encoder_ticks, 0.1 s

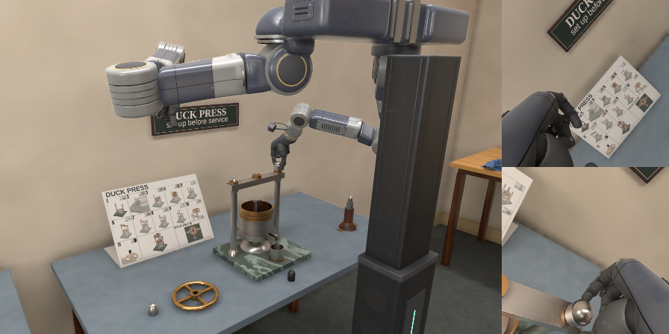R joints 55 37 -85 99 10 -75 48, 511 -192 338, 0 0 -100, 98 -19 0, 21, tips 15 22 124, 15 72 125, 6 44 63, -10 43 56, -22 41 51. L joints 69 83 -81 106 74 -65 20, 502 257 527, 0 0 -100, -95 30 0, 29, tips 16 -17 107, 16 -77 108, 6 -44 74, -9 -40 66, -21 -39 60. Torso joints 836. Base. Camera -518 770 740, 75 -60 -28, -62 -78 2
2669,2471,1086,3173,2165,1191,2600,21,15,22,124,15,72,125,6,44,63,-10,43,56,-22,41,51,2832,2996,1129,3250,2890,1305,2273,29,16,-17,107,16,-77,108,6,-44,74,-9,-40,66,-21,-39,60,836,0,0,2048

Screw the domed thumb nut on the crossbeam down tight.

2761,2559,1023,3157,2415,1365,2294,22,15,21,124,15,73,125,6,44,69,-10,41,63,-21,39,57,2830,2998,1129,3248,2891,1304,2273,29,16,-17,107,16,-77,108,6,-44,73,-9,-40,66,-21,-39,60,835,0,0,2048
